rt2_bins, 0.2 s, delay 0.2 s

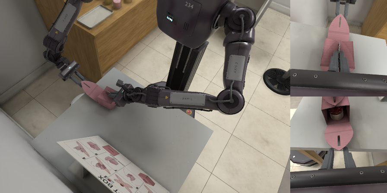R 517 -290 39, -15 76 -64, 98 19 0, 22. L 479 -99 83, 16 -77 -61, -98 -21 0, 2. Base. Camera 801 341 938, -43 -31 -85, -65 76 6

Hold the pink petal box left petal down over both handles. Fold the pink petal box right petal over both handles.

0 124 148 148 128 128 128 203 128 128 128 128 128 128 255 128 128 128
